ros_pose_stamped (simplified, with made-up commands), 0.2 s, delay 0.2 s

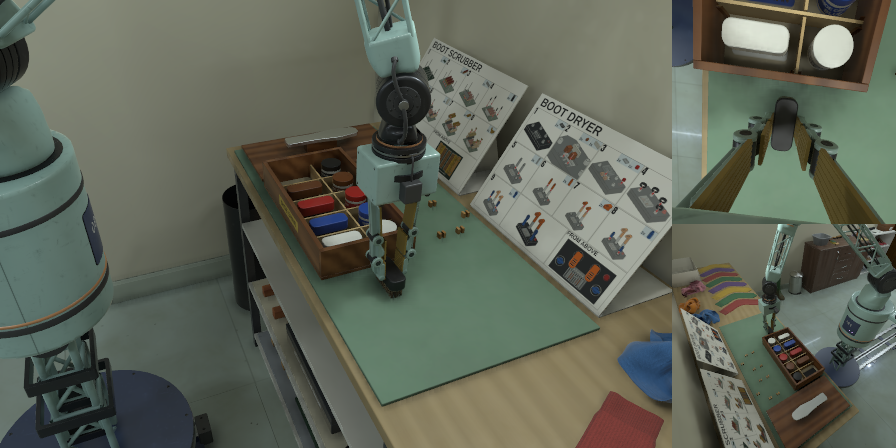R 651 -298 868, 0 0 -100, 100 -1 0, 33. Base. Camera 229 -1028 1525, 32 76 -56, 92 -39 0
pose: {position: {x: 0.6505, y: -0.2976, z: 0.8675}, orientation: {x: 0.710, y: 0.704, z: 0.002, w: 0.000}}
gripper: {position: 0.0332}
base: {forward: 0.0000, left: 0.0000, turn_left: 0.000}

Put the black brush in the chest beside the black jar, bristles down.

pose: {position: {x: 0.6505, y: -0.2976, z: 0.8830}, orientation: {x: 0.718, y: 0.697, z: 0.002, w: 0.000}}
gripper: {position: 0.0004}
base: {forward: -0.0001, left: 0.0001, turn_left: 0.000}
